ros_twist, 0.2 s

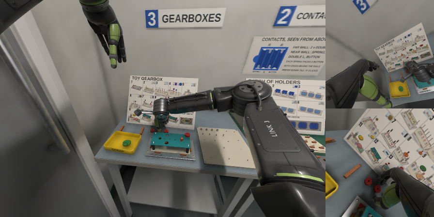R 580 -241 13, -2 -2 -100, 92 -39 -1, 39, tips 15 20 124, 24 74 125, 6 74 125, -10 40 66, -21 40 59. L 523 -82 390, -1 0 -100, -94 34 1, 96, tips 15 12 123, 21 -106 124, 4 -106 125, -13 -107 121, -28 -104 102. Base. Camera 105 -40 444, 79 -37 -50, -42 -91 0

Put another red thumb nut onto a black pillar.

right_twist: {linear: {x: 0.001, y: 0.003, z: -0.021}, angular: {x: 0.00, y: 0.00, z: 0.00}}
right_gripper: {position: 0.039}
right_thumb: {thumb_x: 0.000, thumb_y: 0.000, thumb_z: 0.000}
right_index: {index_x: 0.000, index_y: 0.000, index_z: 0.000}
right_middle: {middle_x: 0.000, middle_y: 0.000, middle_z: 0.000}
right_ring: {ring_x: 0.000, ring_y: 0.000, ring_z: 0.000}
right_little: {little_x: 0.000, little_y: 0.000, little_z: 0.000}
left_twist: {linear: {x: 0.000, y: 0.000, z: 0.000}, angular: {x: 0.00, y: 0.00, z: 0.00}}
left_gripper: {position: 0.096}
left_thumb: {thumb_x: 0.000, thumb_y: 0.000, thumb_z: 0.000}
left_index: {index_x: 0.000, index_y: 0.000, index_z: 0.000}
left_middle: {middle_x: 0.000, middle_y: 0.000, middle_z: 0.000}
left_ring: {ring_x: 0.000, ring_y: 0.000, ring_z: 0.000}
left_little: {little_x: 0.000, little_y: 0.000, little_z: 0.000}
cmd_vel: {linear: {x: 0.000, y: 0.000}, angular: {z: 0.00}}
